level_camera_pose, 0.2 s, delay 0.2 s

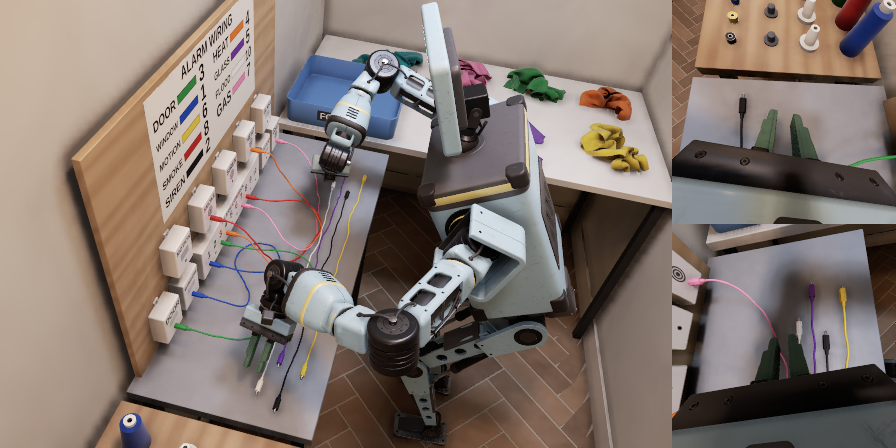R 68 1080 1367, -3 77 64, 100 6 -2, 13. L -88 1099 694, -27 76 -59, -91 0 42, 20. Base. Camera 1975, 6 69 72, 100 -9 0
R517770592497577564600506498013 L478775423473576441409500542020 B500500500

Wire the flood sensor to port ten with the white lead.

R522779601514576563598500478007 L481780421484576437403500524020
